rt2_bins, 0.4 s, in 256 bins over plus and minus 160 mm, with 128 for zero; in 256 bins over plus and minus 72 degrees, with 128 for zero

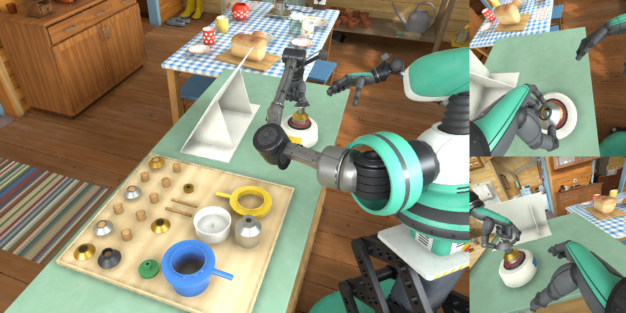R 612 -72 139, -28 71 -65, 92 39 4, 96, tips 15 -12 123, 21 106 124, 4 106 125, -13 107 122, -28 104 102. L 593 112 149, -38 -18 -91, -92 18 35, 31, tips 16 -16 109, 15 -79 109, 6 -45 63, -10 -43 56, -22 -42 51. Base. Camera -422 748 858, 73 -27 -63, -35 -94 0

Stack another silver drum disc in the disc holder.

0 128 128 128 128 128 128 0 128 128 128 128 128 128 128 128 128 128 128 128 128 128 128 128 128 126 129 130 129 211 128 128 128 128 128 128 128 128 128 128 128 128 128 128 128 128 128 128
